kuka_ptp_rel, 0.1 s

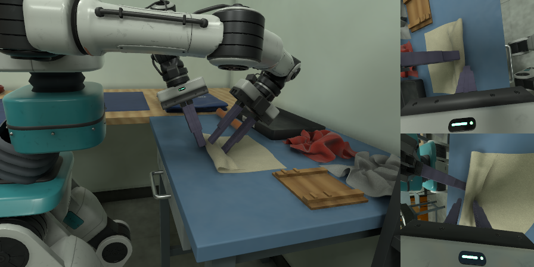R joints 88 17 -100 60 -57 107 -42, 416 -118 849, -64 4 -77, 77 -4 -64, 36. L joints 105 10 -111 118 -110 58 20, 382 -69 840, 31 -28 -91, -94 5 -34, 0. Torso joints 290. Base. Camera 163 -715 1087, 30 90 -31, 95 -31 3

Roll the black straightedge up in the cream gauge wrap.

R: PTP_REL {A1 0.08, A2 0.29, A3 0.04, A4 0.56, A5 0.06, A6 -0.10, A7 0.27}
R: GRIP(41.1)
